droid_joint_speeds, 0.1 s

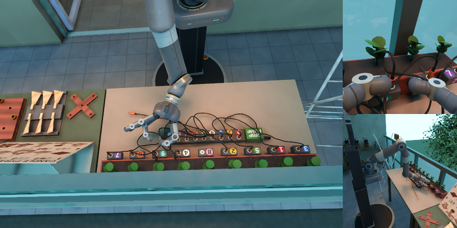R joints 33 51 16 123 36 -81 91, 674 -262 140, 81 -50 -30, -49 -86 13, 23, tips 0 -24 158, 30 123 158, 0 22 160, -30 124 157. Torso joints 741. Base. Camera 959 -177 1009, -42 0 -91, 14 99 -7

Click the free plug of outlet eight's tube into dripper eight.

[-0.09, -0.44, -0.19, 0.27, -0.15, 0.59, -0.68, 0.85, 0.000, 0.000, 0.000, 0.000, 0.000, 0.000, 0.000, 0.000, 0.000, 0.000, 0.000, 0.000, -0.001, 0.000, 0.000, 0.00]
